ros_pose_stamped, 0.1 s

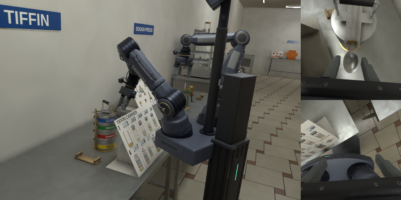R 280 -101 433, 0 0 -100, 0 -100 0, 110. L 453 225 237, 0 43 -90, 100 -1 -1, 46. Base. Camera -731 1037 684, 72 -64 -26, -64 -76 7
right_pose: {position: {x: 0.2804, y: -0.1013, z: 0.4330}, orientation: {x: 1.000, y: 0.000, z: -0.001, w: 0.000}}
right_gripper: {position: 0.1100}
left_pose: {position: {x: 0.4526, y: 0.2254, z: 0.2369}, orientation: {x: -0.692, y: -0.687, z: -0.154, w: 0.157}}
left_gripper: {position: 0.0465}
base: {forward: 0.0000, left: 0.0000, turn_left: 0.000}

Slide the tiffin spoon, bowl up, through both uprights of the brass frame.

left_pose: {position: {x: 0.4527, y: 0.2251, z: 0.2367}, orientation: {x: -0.692, y: -0.687, z: -0.155, w: 0.158}}
left_gripper: {position: 0.0582}
base: {forward: 0.0000, left: 0.0001, turn_left: 0.000}
